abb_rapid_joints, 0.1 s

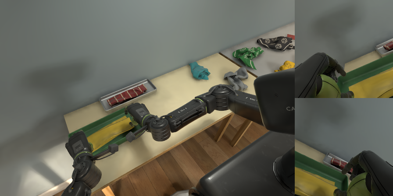R joints 63 6 -90 100 -3 -88 97, 506 110 877, 47 17 -87, 88 -4 47, 22, tips 15 21 124, 15 72 126, 7 44 74, -10 40 66, -21 39 60. L joints 16 73 -38 125 0 -45 87, 491 307 874, 49 -13 -86, -87 -15 -47, 22, tips 15 -21 124, 15 -72 125, 6 -44 74, -10 -40 66, -21 -39 60. Torso joints 377. Base. Camera 53 259 1515, 59 -32 -74, -50 -87 -2
T_ROB_R: MoveAbsJ [63.3,5.6,-89.7,100.1,-2.5,-87.9,97.3], vmax, fine, tool0;
T_ROB_R: g_MoveTo 21.7;
T_ROB_R: Set_thumb [15.1,21.2,124.3];
T_ROB_R: Set_index [15.5,72.1,125.6];
T_ROB_R: Set_middle [6.6,43.7,74.4];
T_ROB_R: Set_ring [-10.0,40.0,66.1];
T_ROB_R: Set_little [-21.5,38.9,59.5];
T_ROB_L: MoveAbsJ [15.7,72.8,-38.0,124.8,0.3,-45.0,87.5], vmax, fine, tool0;
T_ROB_L: g_MoveTo 22.1;
T_ROB_L: Set_thumb [14.7,-20.9,124.5];
T_ROB_L: Set_index [15.5,-72.5,125.5];
T_ROB_L: Set_middle [6.4,-43.5,74.0];
T_ROB_L: Set_ring [-9.8,-40.1,66.2];
T_ROB_L: Set_little [-21.3,-39.0,59.5];
Set_torso [377.1];
Set_base [0.0,0.0,0.0];

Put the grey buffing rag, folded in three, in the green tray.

T_ROB_R: MoveAbsJ [64.3,6.8,-88.1,102.7,0.2,-90.2,95.0], vmax, fine, tool0;
T_ROB_R: g_MoveTo 21.9;
T_ROB_R: Set_thumb [15.3,21.1,124.2];
T_ROB_R: Set_index [15.4,72.2,125.6];
T_ROB_R: Set_middle [6.5,43.7,74.5];
T_ROB_R: Set_ring [-10.1,40.0,66.3];
T_ROB_R: Set_little [-21.3,39.0,59.8];
T_ROB_L: MoveAbsJ [17.4,74.4,-37.8,126.0,5.2,-44.3,86.3], vmax, fine, tool0;
T_ROB_L: g_MoveTo 21.8;
T_ROB_L: Set_thumb [14.3,-21.4,124.9];
T_ROB_L: Set_index [15.4,-72.6,125.5];
T_ROB_L: Set_middle [6.3,-43.6,73.2];
T_ROB_L: Set_ring [-9.9,-40.2,66.4];
T_ROB_L: Set_little [-20.7,-38.7,59.5];
Set_base [0.0,-0.2,0.0];
